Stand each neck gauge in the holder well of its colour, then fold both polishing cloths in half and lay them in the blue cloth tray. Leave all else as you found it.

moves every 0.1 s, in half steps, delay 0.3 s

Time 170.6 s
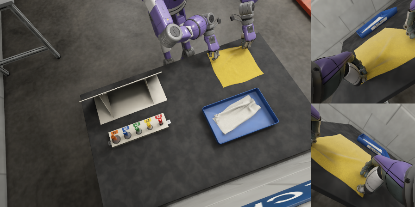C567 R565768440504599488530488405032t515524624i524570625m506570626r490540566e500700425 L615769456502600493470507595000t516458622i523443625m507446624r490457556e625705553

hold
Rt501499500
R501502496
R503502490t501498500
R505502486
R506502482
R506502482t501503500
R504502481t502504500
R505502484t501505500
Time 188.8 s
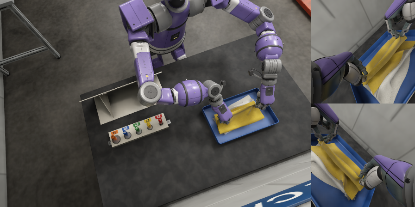C567 R563755333503600497559496419000t516542622i524556625m506554625r490543555e475690340 L612756350500600496497504600000t516458623i524445625m506446625r490457556e617709450

R502526494505500504500 L502524494506500502500
R503524490505500504500 L504522488504500501500
R504522488 L504518488504500501500
R504516488502500501500 L503514490
R502510494502500501500 L502510494
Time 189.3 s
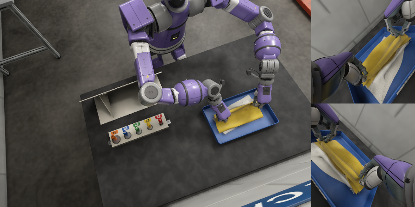C567 R562759335500600501559501419000t516542622i524556625m506554625r490543555e475691340 L611760353500600501497499600000t516458623i524445625m506446625r490457556e617710452

hold
R500500500
hold
L500500500501500498500
R499500504502500501500 L498500506503500500500
R497502510503500502500 L495500514504500501500
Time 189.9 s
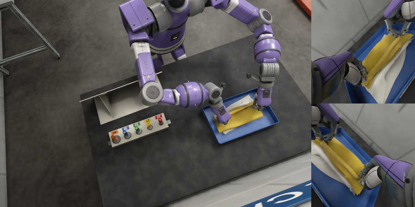C567 R563762334498600503559503419000t516542622i524556625m506554625r490543555e477692341 L611763352500600503497497600000t516458623i524445625m506446625r490457556e616711449

R495502516505500504500 L494502521507500500500
R495502516506500505500 L493502522507500500500
R495500514506500505500 L492500517507500500500
R496500509505500504500 L495500514507500500500
R498500506
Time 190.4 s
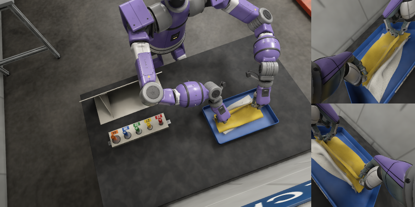C567 R562763336497600505559506419000t516542622i524556625m506554625r490543555e477692341 L610763355500600506497494600000t516458623i524445625m506446625r490457556e617711450

hold
hold
hold
R502500494498500499500 L502500494497500500500
R503500490495500496500 L505500486493500500500
R504502485494500495500 L508502483491500498500
